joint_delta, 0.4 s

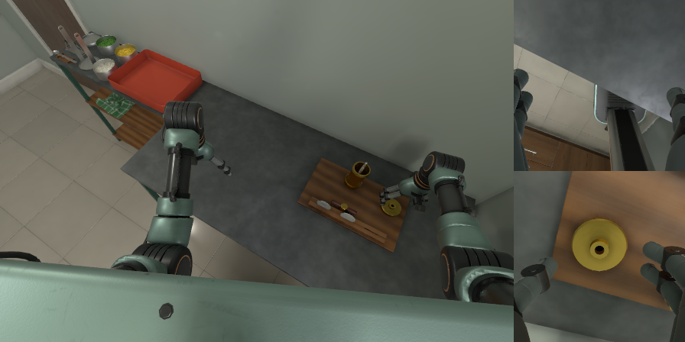R joints 21 24 53 23 -77 -101, 497 -453 72, 0 1 -100, 5 100 1, 81, tips 0 -50 146, 12 49 147, -12 48 147. L joints 13 -8 98 -8 -112 89, 479 195 218, 0 0 -100, 0 -100 0, 126, tips 0 75 145, 12 -74 147, -12 -74 147. Torso joints 877. Base. Camera 121 4 862, 50 4 -86, 8 -100 0

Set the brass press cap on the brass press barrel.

R509495474493515496493t500507500i500495500m500495500 B500500500
